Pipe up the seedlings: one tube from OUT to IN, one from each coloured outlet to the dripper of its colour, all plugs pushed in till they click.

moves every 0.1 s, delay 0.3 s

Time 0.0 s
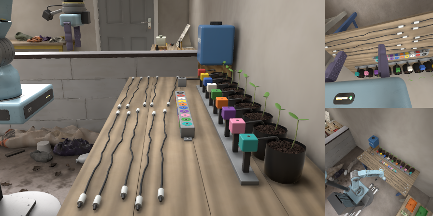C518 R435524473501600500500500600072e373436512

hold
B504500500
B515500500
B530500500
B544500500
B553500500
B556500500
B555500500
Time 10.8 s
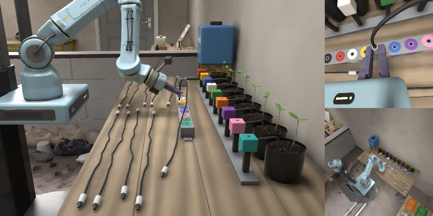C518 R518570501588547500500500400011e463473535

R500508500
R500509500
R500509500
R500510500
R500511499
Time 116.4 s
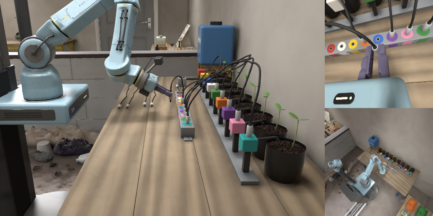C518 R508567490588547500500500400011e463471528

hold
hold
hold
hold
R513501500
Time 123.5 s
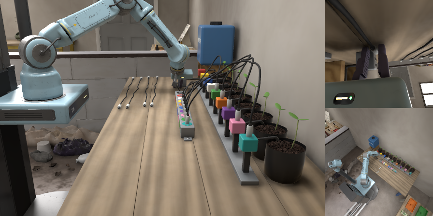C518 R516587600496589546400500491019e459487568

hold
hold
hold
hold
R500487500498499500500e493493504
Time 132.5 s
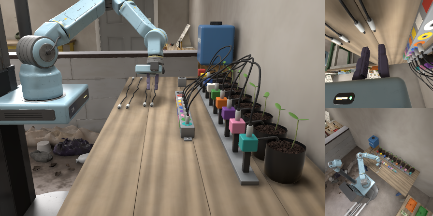C518 R491574524499590456600500497019e438485588

hold
R501511502500499500500
R502522504
R502528504
R501526501
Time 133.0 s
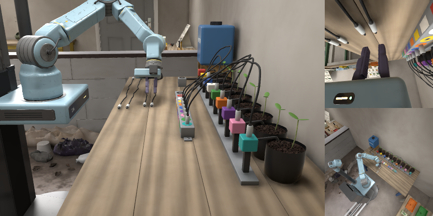C518 R491577525499588453600500498019e438488591

R500517500
R500508501
hold
hold
R500500500500500500481
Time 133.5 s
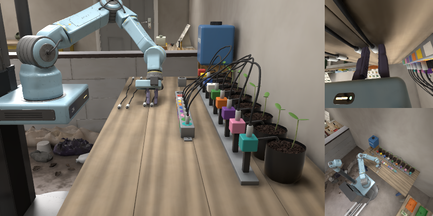C518 R491588526499588453600500498019e441495591

hold
hold
hold
hold
hold
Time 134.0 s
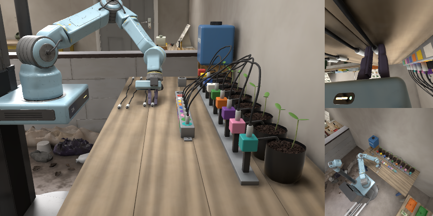C518 R492588526499588453600500498011e441495591

hold
hold
hold
R500488499503502500500
R500478499506505500500
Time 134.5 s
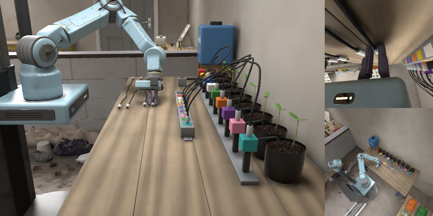C518 R492588526499588453600500498011e441495591

R500477499512511499500
R501483500516517498500
R502486498518519496500
R503487497519519495500e511470463
R505487496519519494500
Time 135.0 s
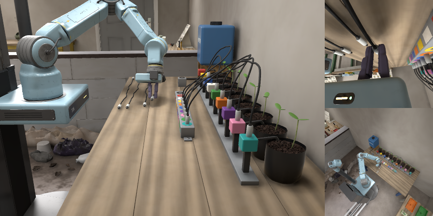C518 R492579525495595468599500483011e443483582

R506488495518519492500
R506490494517518491500
R507490494516518490500
R509491493516519489500
R508492493515519488500
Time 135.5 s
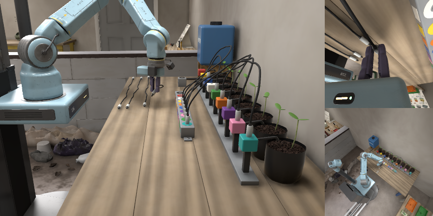C518 R494573523502600502586500450011e448468562

R508492492514518487500
R509492493512518485500e497488474
R509492493512519484500e497491479
R509492492511519484500
R509492491509519483500
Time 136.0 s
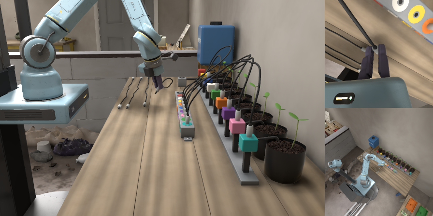C518 R499568519529593524563500423011e447459544

R509493492508519483500
R509494493507518483500
R509496491505518482500
R509499491504518481500e514517514
R508503491503517482500e519523517
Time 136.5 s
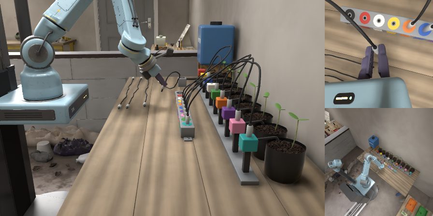C518 R504564515564574522533500405011e447457539

R507507491501515484500
R505509492500513486500
R502508495500509491500
R501504498500504496500
hold
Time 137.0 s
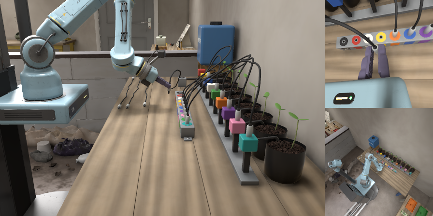C518 R508566511587550503504500400011e457468545

hold
hold
hold
hold
hold
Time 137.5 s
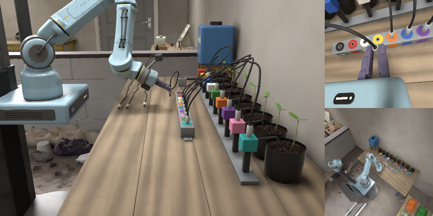C518 R508567510588547500500500400011e458471546

hold
hold
hold
hold
hold
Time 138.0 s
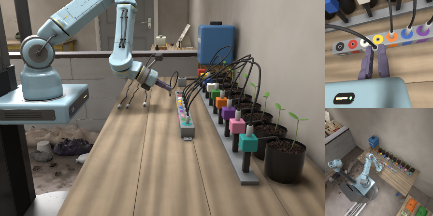C518 R508567510588547500500500400011e458471546

hold
hold
R513500500
R525501500
R527506500
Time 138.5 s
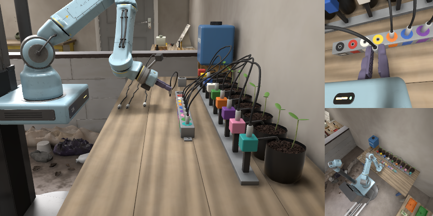C518 R508567510588547500500500400011e458471546

R522509500
R513509500
R505508500
R500507500
R500508500
